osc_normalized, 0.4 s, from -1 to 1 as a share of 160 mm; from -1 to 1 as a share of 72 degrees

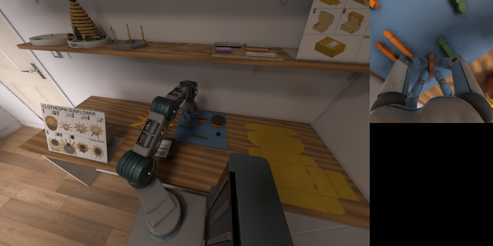R 69 -608 49, 0 0 -100, 100 5 0, 26, tips 0 -23 158, 23 0 158, 0 23 158, -23 0 158. Base. Head -78 44. Camera -43 83 674, 15 -70 -69, -98 -21 0

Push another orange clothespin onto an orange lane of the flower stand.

[-0.002, -0.001, -0.058, 0.000, 0.000, 0.000, 0.89, 0.000, 0.029, 0.000, -0.031, 0.000, 0.000, 0.000, -0.032, 0.000, 0.032, 0.000, 0.000, 0.000, 0.000, 0.000, 0.000, 0.000]
